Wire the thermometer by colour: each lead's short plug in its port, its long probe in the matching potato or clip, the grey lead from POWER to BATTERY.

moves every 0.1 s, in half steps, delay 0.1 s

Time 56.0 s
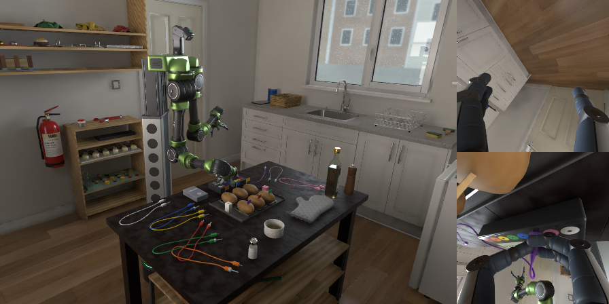C518 R501683658492576565407517469000t500492629i512501627m488512630e427646676 L485668885531576558411544490126t500575645i512426647m488426647e443647784

R500520500t500513493i500494496m500480485
Rt500515491i500493495m500479484
Rt500519483i500492495m500481489
hold
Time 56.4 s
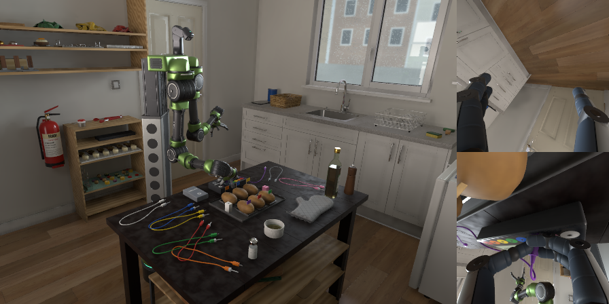C518 R501685658492576564406516469000t500492628i512500626m488512630e427646676 L485668885531576558411544490126t500575645i512426647m488426647e443647784

hold
hold
R498506500
R498500500t500515489i500494496m500485492
Rt500505497i500498499m500494498
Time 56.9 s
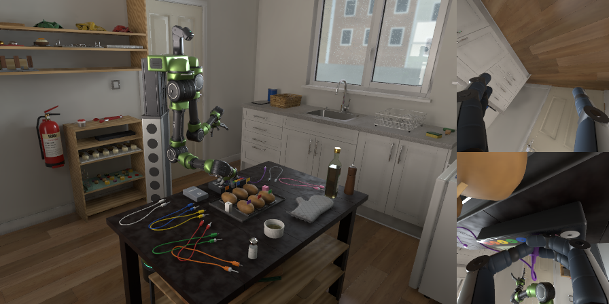C518 R501685658492577564406516469000t500493628i512500626m488513631e427646676 L485668885531576558411544490126t500575645i512426647m488426647e443647784

Rt500499500i500501500m500501500
R496500499t500497500i500503500m500502500
R496500499500500500500t500496500i500504500m500503500
Rt500495500i500505500m500504500
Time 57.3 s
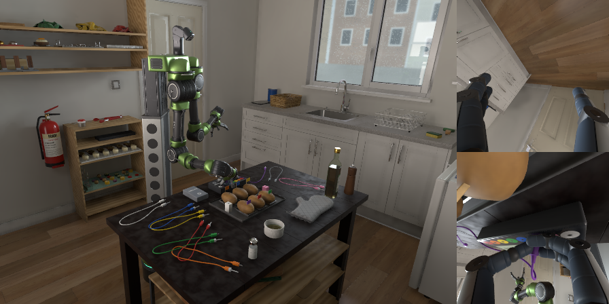C518 R501685658492576564406516469000t500491628i512500626m488514631e427646676 L485668884531576558411544490126t500575645i512426647m488426647e443647784

Rt500490501i500516503m500507500
Ri500520504m500503499
Rt500495501i500521505m500500499
Ri500517505m500498500
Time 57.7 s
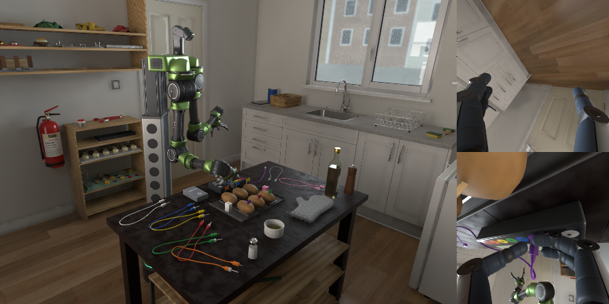C518 R501684658492576564406516469015t500482629i512510627m488520631e427646676 L485668885531576558411544490126t500575645i512426647m488426647e443647784

R498500498t500495501i500519504m500504500
R498492491t500493500i500521504m500506500
R496480481t500494500i500521504m500506500
R496466469i500517503
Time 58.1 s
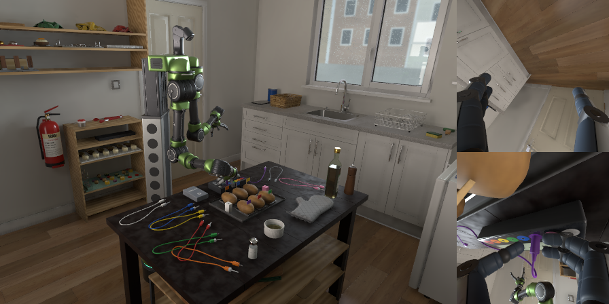C518 R501683657492576564406516469032t500476629i512528630m488523630e427646675 L485668885531576558411544490126t500575645i512426647m488426647e443647784

R496448458i500503501
R495428446i500491499
R495410436498500498500i500487499
R497408446489496492500
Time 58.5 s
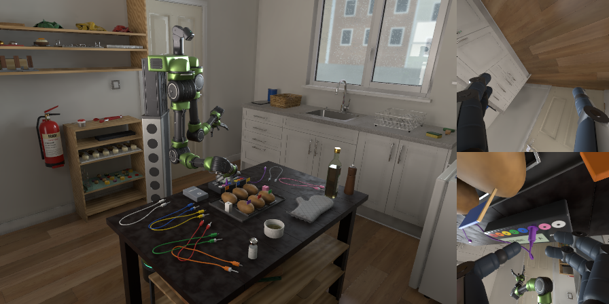C518 R501676651492576564406516469039t500474629i512536632m488525631e431647673 L485668884531576558411544490126t500575645i512426647m488426647e443647784

R501416465480490486500
R507440493477480481500i500497500
R515464515476474479500
R521484529478470479500
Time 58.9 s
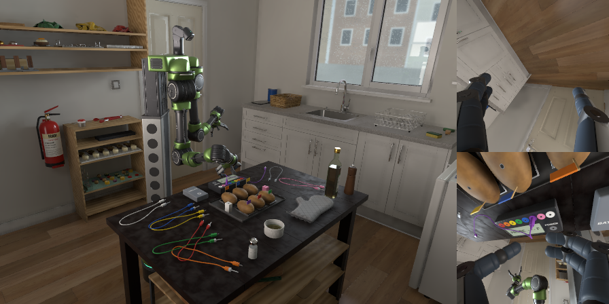C518 R501661644495582557409520463034t500474629i512526631m488525631e435647668 L485668884531576558411544490126t500575645i512426647m488426647e443647784

R522494533480468479500
R523500535482466480500
R523502537484464478500
R523504537484464478500
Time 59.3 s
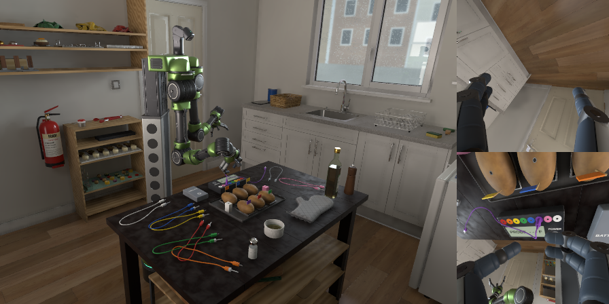C518 R505660649496590544421524443033t500474629i512525631m488525631e435647668 L485668885531576558411544490126t500575645i512426647m488426647e443647784

R523506537484464478500
R525506538486464479500
R524508540486464479500
R524508540488464477500
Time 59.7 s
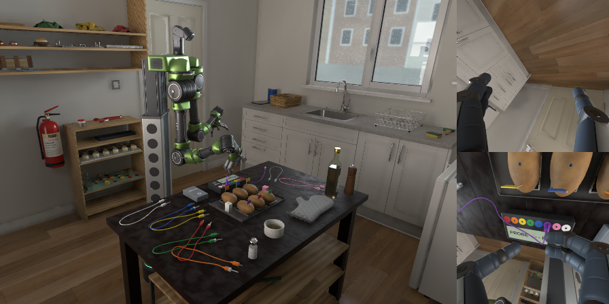C518 R510661655499594534439527425033t500474629i512525631m488525631e434647668 L485668885531576558411544490126t500575645i512426647m488426647e443647784

R524508540488464477500
R524508540488464477500
R526508542488464477500
R526508542488464477500
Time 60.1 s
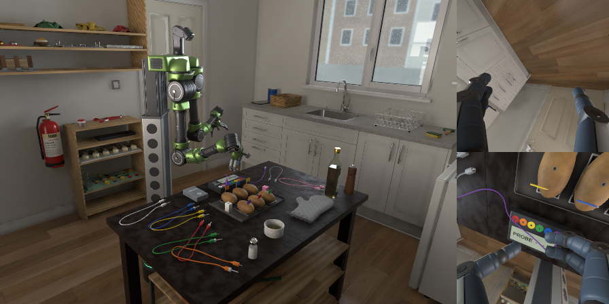C518 R515662662505596527461527412033t500474629i512525631m488525631e434647668 L485668885531576558411544490126t500575645i512426647m488426647e443647784

R526508542490464478500
R526510542491464476500
R526510544491462476500
R526510544493462476500
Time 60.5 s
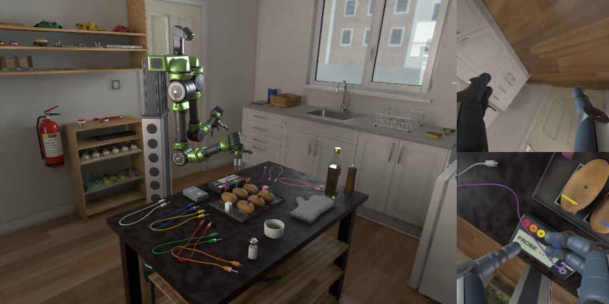C518 R520664671514597522488524404033t500474629i512525631m488525631e435647667 L485668885531576558411544490126t500575645i512426647m488426647e443647784

R525508546493464476500
R526508544493464476500
R525510546493464476500
R527510546495462476500
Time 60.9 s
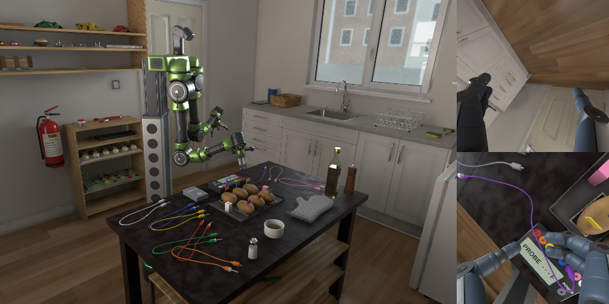C518 R525666679523595521514519403033t500474629i512525631m488525631e437647667 L485668885531576558411544490126t500575645i512426647m488426647e443647784

R527510546495462476500
R529510547495464476500
R529510549495464474500
R528512551497464475500
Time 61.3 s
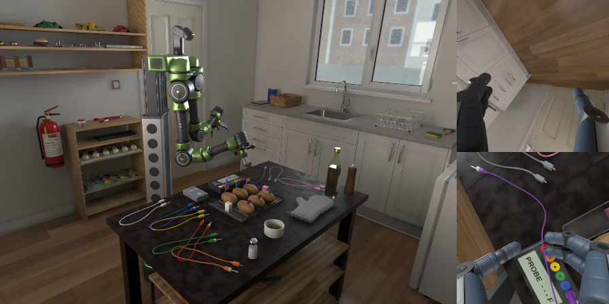C518 R530668686530593523535512407033t500474629i512525631m488525631e439647667 L485668885531576558411544490126t500575645i512426647m488426647e443647784

R528512551497462475500
R529512549497462477500
R531510549497462477500
R530512551497462477500
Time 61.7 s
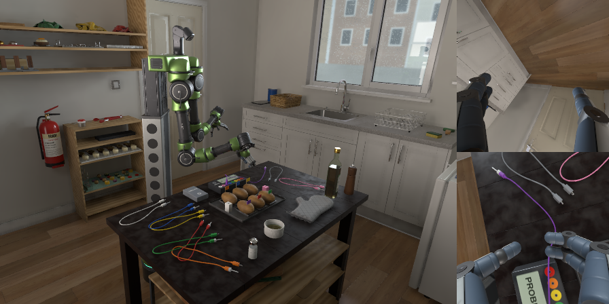C518 R536670696537588529556503417033t500474629i512525631m488525631e442647667 L485668885531576558411544490126t500575645i512426647m488426647e443647784

R530512551499462475500
R530512553499462475500
R530512553501462476500
R532512554501462478500
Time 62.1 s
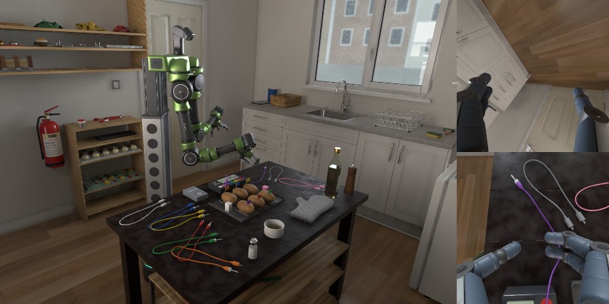C518 R541672705542583537573493432033t500474629i512525631m488525631e447647668 L485668885531576558411544490126t500575645i512426647m488426647e443647784

R532512554501462478500
R534512554501462478500
R533512556500462480500
R533514556502460480500
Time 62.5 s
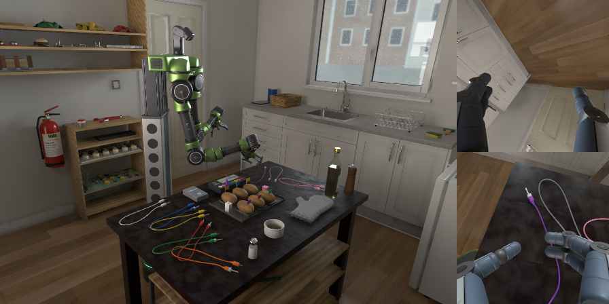C518 R547674715543577547585482451033t500474629i512525631m488525631e454645669 L485668885531576558411544490126t500575645i512426647m488426647e443647784

R533514556502460480500
R533514556502460482500
R535514556502460482500
R535514558503458484500
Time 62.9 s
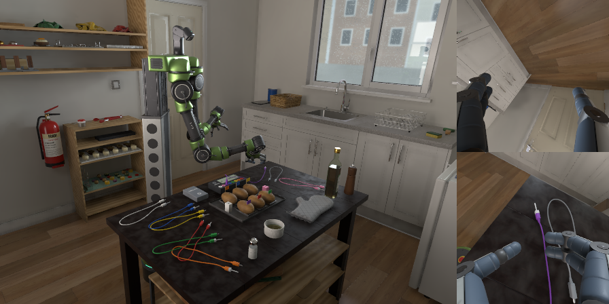C518 R554677726539572558592472473033t500474629i512525631m488525631e464643672 L485668885531576558411544490126t500575645i512426647m488426647e443647784

R537514559503458486500
R536514561504458491500
R537514559506458493500
R531512549504464499500
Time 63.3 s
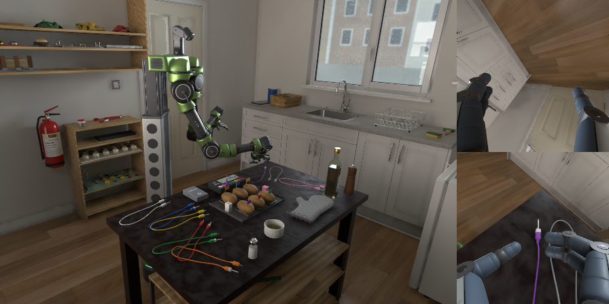C518 R560680737529567568593464496033t500474629i512525631m488525631e477637677 L485668885531576558411544490126t500575645i512426647m488426647e443647784

R523508537504472503500
R510502520503484505500
hold
R498498500
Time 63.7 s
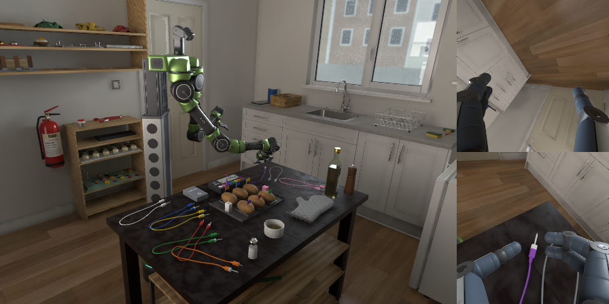C518 R565682744515566574593465512033t500474629i512525631m488525631e489629682 L485668885531576558411544490126t500575645i512426647m488426647e443647784

hold
hold
R505512497t500504500i500496500m500496500
R511526496i500495500m500495500
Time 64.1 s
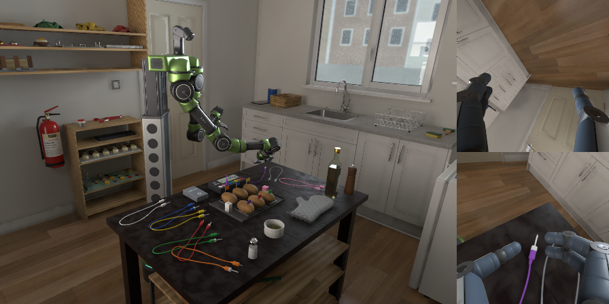C518 R564682745514565574593465513033t500474629i512525631m488525631e490629682 L485668885531576558411544490126t500575645i512426647m488426647e443647784

R513536495498500500500t500505500i500495500m500495500
R516536493t500501500i500499500m500499500
R509536494t500506497i500495498m500496498
R507534495t500502500i500498500m500498500
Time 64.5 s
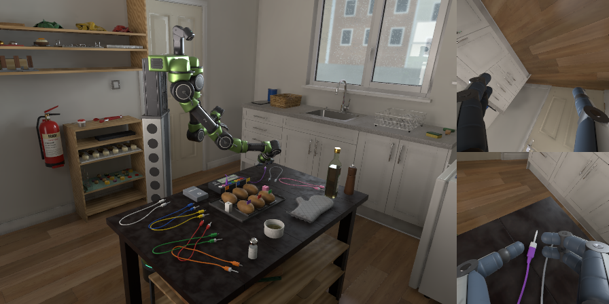C518 R567687744514566574593465513024t500479629i512520631m488520631e494626683 L485668885531576558411544490126t500575645i512426647m488426647e443647784

R501528496t500506497i500495498m500495498
R500518498t500501502i500498501m500498501
R498512498t500503502i500496501m500496501
Rt500502502i500496501m500497501
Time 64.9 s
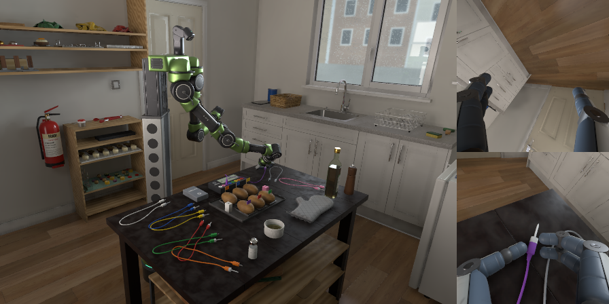C518 R568693744514566574593465513016t500484627i512516630m488516629e497623683 L485668885531576558411544490126t500575645i512426647m488426647e443647784

R498504500t500504500i500495500m500496500
Rt500505500i500495500m500495500
Ri500495500m500495500
R498502498t500504501i500495500m500495500
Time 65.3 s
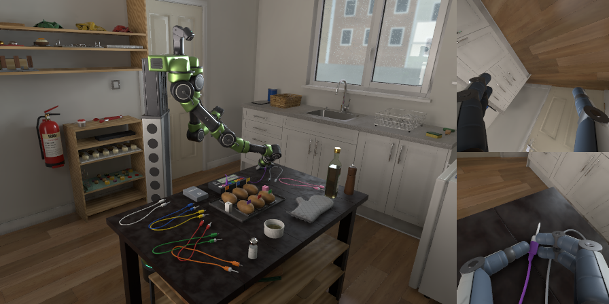C518 R568694744514566574593465513008t500487629i512512631m488513630e497623684 L485668885531576558411544490126t500575645i512426647m488426647e443647784

Rt500499500i500495500m500501500
Rt500501499i500499499m500499499
Rt500509493i500495496m500492496
Rt500517488i500489492m500486493
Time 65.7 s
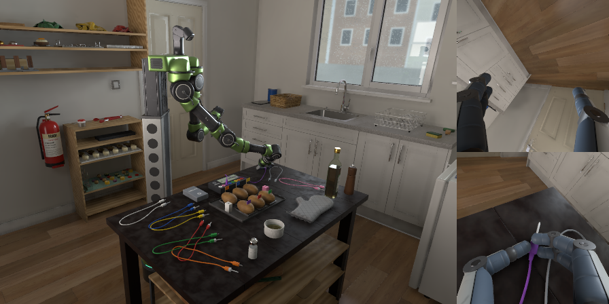C518 R568694744514566574593465513004t500489629i512507631m488512630e497623684 L485668885531576558411544490126t500575645i512426647m488426647e443647784

Rt500520484i500486490m500482489
Rt500517487i500490493m500481489
Rt500515489i500492495m500479488
Ri500493496
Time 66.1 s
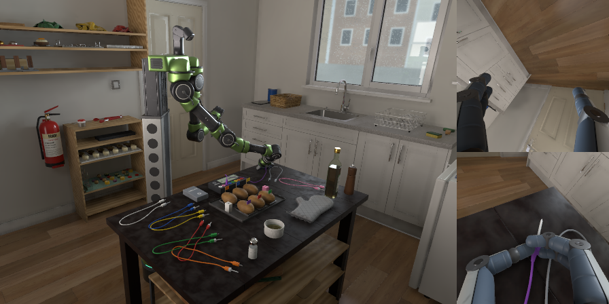C518 R568694744514566574593465513000t500494625i512499625m488513630e497623684 L485668885531576558411544490126t500575645i512426647m488426647e443647784

Rt500514490
R496498497
R499490496503498496500
R497480493504498493500
R496468489506496489500t500513492m500480488
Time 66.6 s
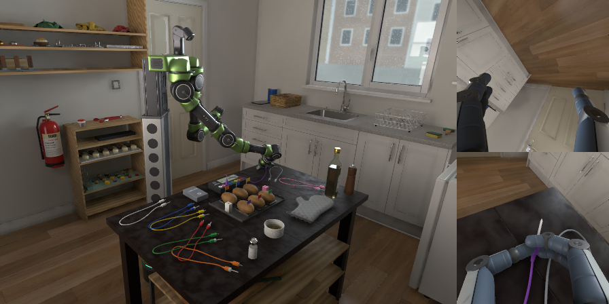C518 R568693744515565574592464514000t500494626i512499626m488513631e497623683 L485668885531576558411544490126t500575645i512426647m488426647e443647784

R491458482507498485500t500510495i500497498m500482490
R490446471508502481500t500507498i500499500m500485492
R484438458508510479500t500504499i500501501m500487493
R479438443506520481500t500506497i500500499m500486491
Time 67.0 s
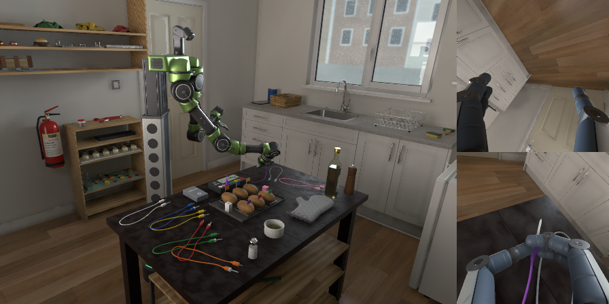C518 R567686740521561576589455512000t500493628i512500627m488512631e490629680 L485668885531576558411544490126t500575645i512426647m488426647e443647784

R476446428503532486500t500509495i500497498m500485490
R473458423501540494500t500511493i500495497m500483489
R473468421500544502500t500513491i500494495m500481487
R477476426501544506500t500514490i500493495m500480486
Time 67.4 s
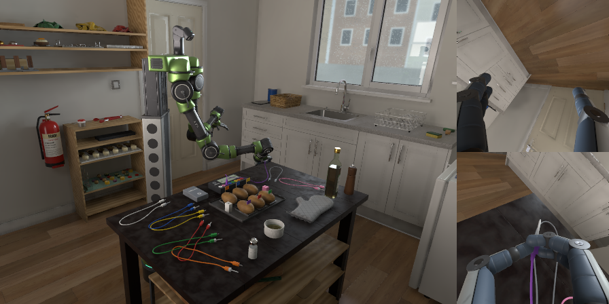C518 R564677728539558571586449495000t500493628i512500627m488513631e474639674 L485668885531576558411544490126t500575645i512426647m488426647e443647784

R479484426500544510500t500516488i500492493m500478484
R480488428501544513500t500514490i500493495m500479485
R480490430501544515500t500510494i500496497m500482487
R479492432503544517500t500506497i500499499m500484490
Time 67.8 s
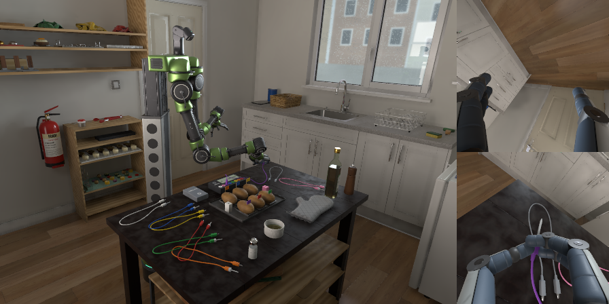C518 R561674715553561559584454472000t500494627i512499626m488513631e462644670 L485668885531576558411544490126t500575645i512426647m488426647e443647784

R479492432503542517500t500504499i500501500m500486491
R479492432503542517500t500504499
R481492433505542517500
R481494433504542519500
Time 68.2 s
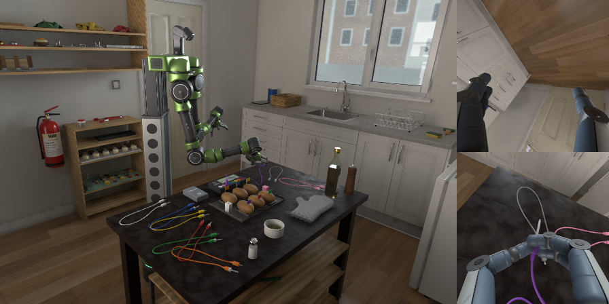C518 R557673701560567543577465447000t500493628i512501627m488512631e452646667 L485668885531576558411544490126t500575645i512426647m488426647e443647784

R481492433506540520500
R481494435506540520500
R481492435506540520500
R481494435506542520500
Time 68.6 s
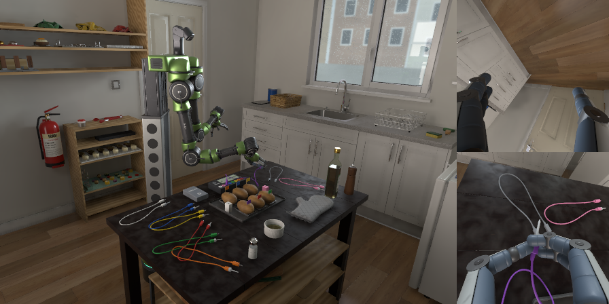C518 R555672691561572532567474430000t500492628i512501627m488512631e449646666 L485668885531576558411544490126t500575645i512426647m488426647e443647784

R481494435508540520500
R481494435508540520500
R483492435508540520500
R481494435508540520500
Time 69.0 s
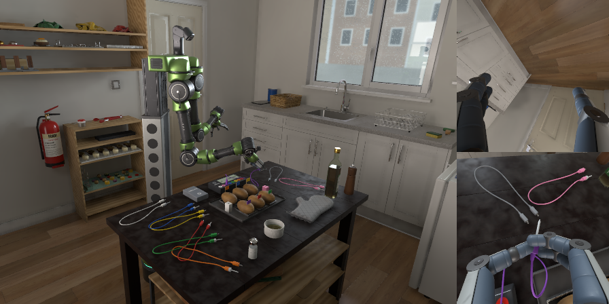C518 R552671679558579521550485415000t500492628i512501627m488512631e446647665 L485668885531576558411544490126t500575645i512426647m488426647e443647784

R481494435510540520500
R481494435512540521500
R480494437512540521500
R482494437512540519500m500486489
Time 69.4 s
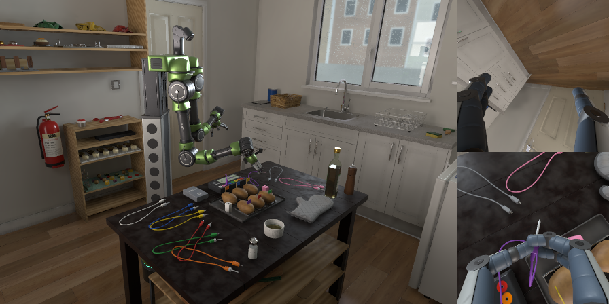C518 R549670668552585513529496404000t500492628i512501627m488512631e445647665 L485668885531576558411544490126t500575645i512426647m488426647e443647784

R482494437512540519500
R480492437512540519500
R480492437512538521500
R480494439514538519500
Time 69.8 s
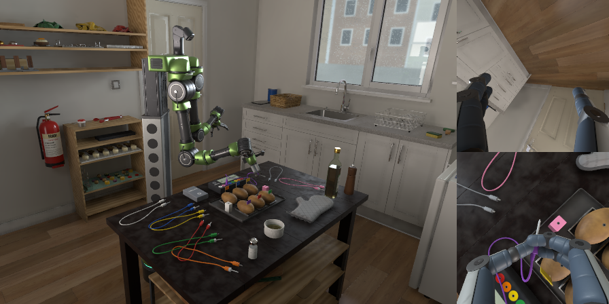C518 R545669656544590508505506400000t500492628i512501627m488512631e445647664 L485668885531576558411544490126t500575645i512426647m488426647e443647784

R482494439514538519500
R482494439514540519500
R482494439514540519500
R480496439517538518500t500504499m500485489
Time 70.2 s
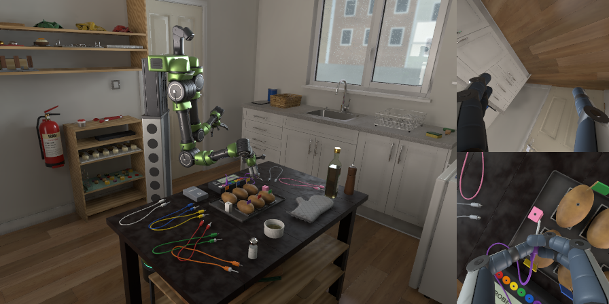C518 R542668644533594507478515404000t500492628i512501627m488512631e447646661 L485668885531576558411544490126t500575645i512426647m488426647e443647784

R480496439517538518500
R480494439517538518500
R482494441517538518500
R480494441519538518500
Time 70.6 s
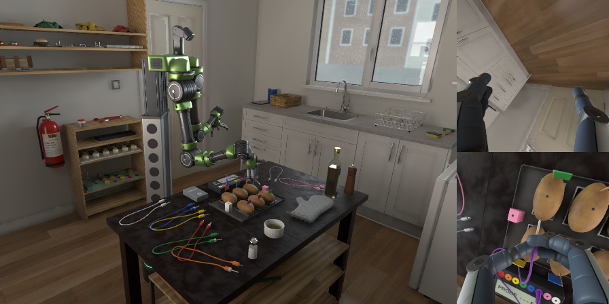C518 R539668635526596510457520412000t500492629i512501627m488512631e448646659 L485668884531576558411544490126t500575645i512426647m488426647e443647784

R479494443519538516500
R480494441521538517500
R481494443521538517500
R481496443521536517500
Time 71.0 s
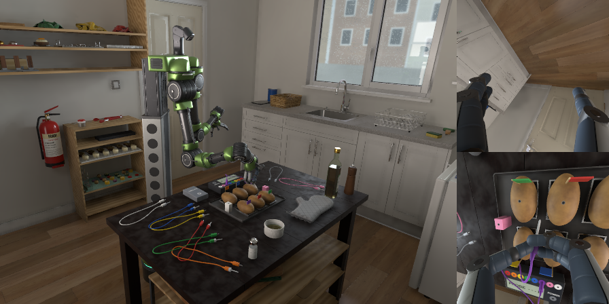C518 R535667624518597518433525430000t500492629i512501627m488512631e451645654 L485668884531576558411544490126t500575645i512426647m488426647e443647784

R481496443521536517500
R479496443521536515500
R479494445521536515500
R479494445523536515500
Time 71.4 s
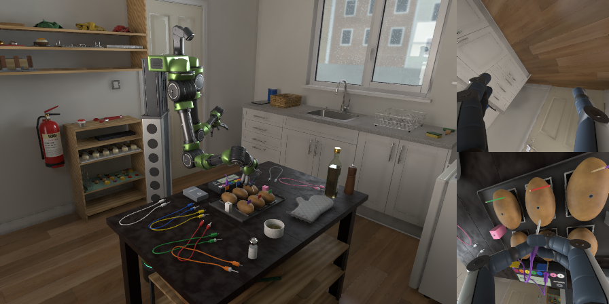C518 R532667615514595526419526447000t500492629i512501627m488512631e453644650 L485668884531576558411544490126t500575645i512426647m488426647e443647784

R480494447523536515500
R481494445526536514500
R480496447526534514500
R480494447526534514500
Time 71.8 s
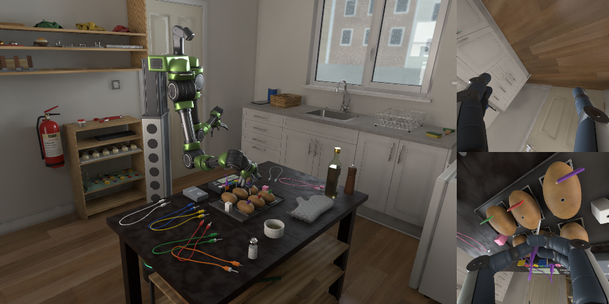C518 R529666606512592538408525470000t500492629i512501627m488512631e454643645 L485668884531576558411544490126t500575645i512426647m488426647e443647784

R480496449528532514500
R480494449530532514500
R481496453530528514500
R485496464528520512500
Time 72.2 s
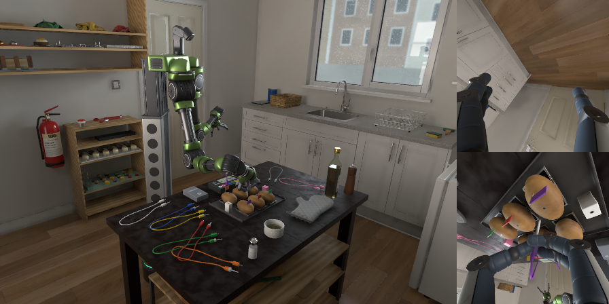C518 R526665596514584553402519495000t500492629i512501627m488512631e455640637 L485668884531576558411544490126t500575645i512426647m488426647e443647784

R491498476522512511500
R495498487513504507500
hold
R498498500502500500500
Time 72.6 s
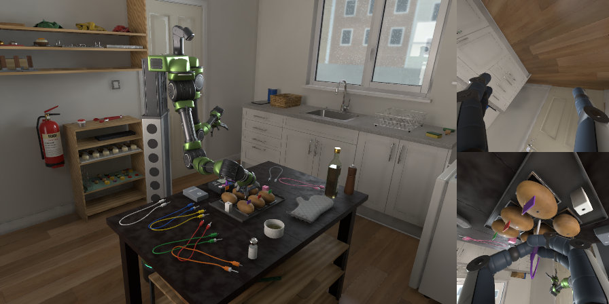C518 R525665593512579560401514502000t500492629i512501627m488512631e456638633 L485668884531576558411544490126t500575645i512426647m488426647e443647784

hold
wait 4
R497500504
hold
hold
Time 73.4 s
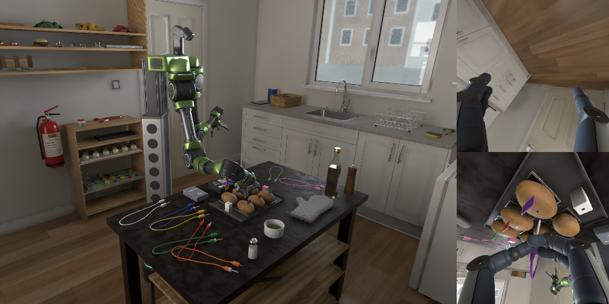C518 R525665593512578561401514502000t500492629i512501627m488512631e457638632 L485668884531576558411544490126t500575645i512426647m488426647e443647784

hold
R507508507
R511518515
R509518514
hold
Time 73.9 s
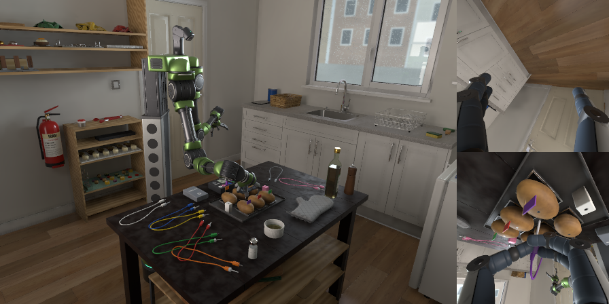C518 R526666594512578561401514502000t500492629i512501627m488512631e457639633 L485668884531576558411544490126t500575645i512426647m488426647e443647784

hold
hold
R496506491512500490500
R491514484520500484500
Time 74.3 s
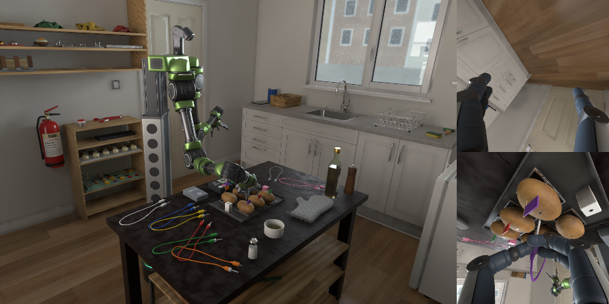C518 R526668595512578561401514502000t500492629i512501627m488512631e457639634 L485668884531576558411544490126t500575645i512426647m488426647e443647784

R492516488520500484500
R495512497
R497508505
R498506508
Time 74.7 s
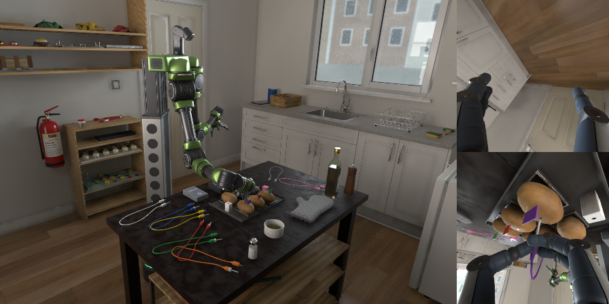C518 R526670593518571568402522504000t500492629i512501627m488512631e456638631 L485668884531576558411544490126t500575645i512426647m488426647e443647784

R498504508
R499504506
R498504502
R496506497
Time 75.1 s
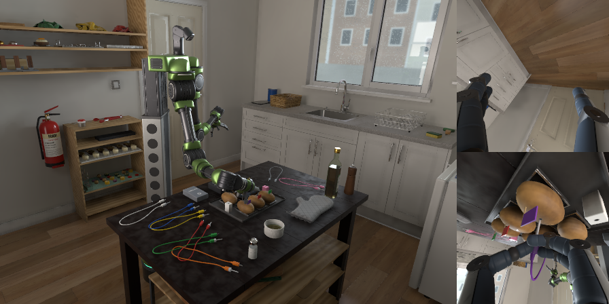C518 R526671595518571568402522504000t500492629i512501627m488512631e456638632 L485668884531576558411544490126t500575645i512426647m488426647e443647784

R495510495t500505498i500498499m500484488
R493512493t500503499i500500499m500486489
hold
hold
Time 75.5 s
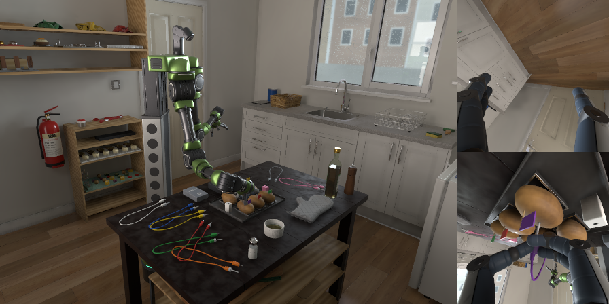C518 R525673594518570569402522504000t500492629i512501627m488512631e456638632 L485668884531576558411544490126t500575645i512426647m488426647e443647784

Rt500504499m500486490
hold
hold
R498510500t500506498
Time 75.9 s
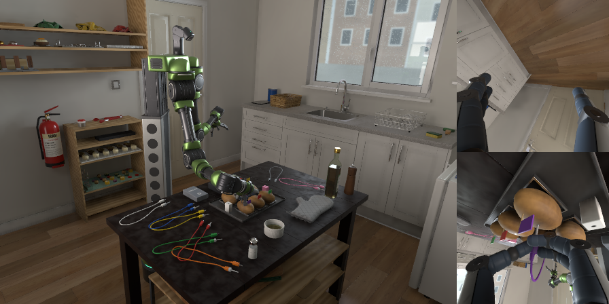C518 R525673593518571568402522504000t500491630i512501627m488512631e456638631 L485668884531576558411544490126t500575645i512426647m488426647e443647784

R498520500
R498528502t500507496i500498499m500485489
R500530502t500509495i500496498m500484488
R500528502t500511494i500495497m500482487
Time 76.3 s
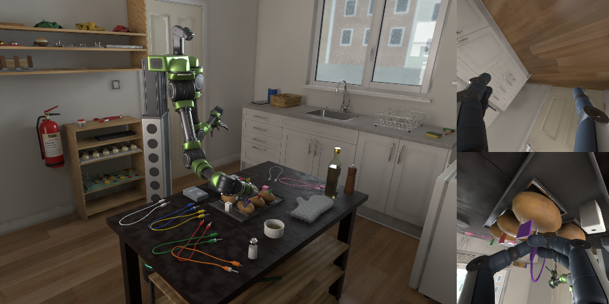C518 R525675593518570569402522504000t500491629i512501627m488512630e456638631 L485668884531576558411544490126t500575645i512426647m488426647e443647784

R500528502t500512493i500494496m500480485
R500526502t500514491i500493495m500479484
R500522502t500516490i500492495m500478483
R500520500t500519484m500481489
